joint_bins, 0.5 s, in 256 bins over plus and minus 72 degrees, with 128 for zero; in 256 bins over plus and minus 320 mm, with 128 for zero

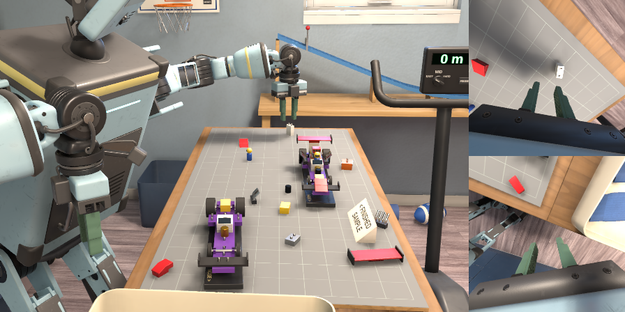R joints 125 70 -85 137 104 -98 10, 333 -283 143, 0 0 -100, 85 -53 0, 38. L joints 137 105 -101 79 -98 100 113, 265 738 86, 0 -1 -100, 66 75 0, 30. Torso joints 436. Base. Camera 857 -782 528, -44 83 -34, 89 46 -1

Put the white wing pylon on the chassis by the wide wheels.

128 128 128 128 128 128 128 87 125 124 127 112 129 123 126 69 128 128 128 128
